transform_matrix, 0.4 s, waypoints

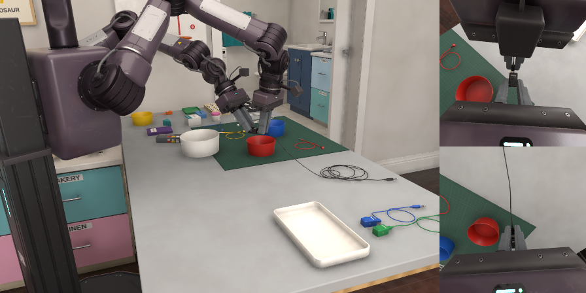R 480 -327 124, -4 17 -98, -98 -18 1, 7. L 469 -280 126, 11 -59 -80, -98 -19 0, 17. Base. Camera -326 -1000 448, 64 69 -34, 72 -69 -5
right matrix: 0.171 -0.984 -0.044 0.480 -0.970 -0.176 0.170 -0.327 -0.175 0.014 -0.984 0.124; gripper: 0.007
left matrix: 0.152 -0.982 0.111 0.469 -0.781 -0.188 -0.595 -0.280 0.605 0.004 -0.796 0.126; gripper: 0.017
base: 0.000 0.000 0.000

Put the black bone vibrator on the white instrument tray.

right matrix: 0.172 -0.984 -0.045 0.479 -0.969 -0.177 0.174 -0.318 -0.179 0.014 -0.984 0.124; gripper: 0.000
left matrix: 0.152 -0.982 0.111 0.470 -0.780 -0.188 -0.597 -0.281 0.607 0.004 -0.795 0.126; gripper: 0.000
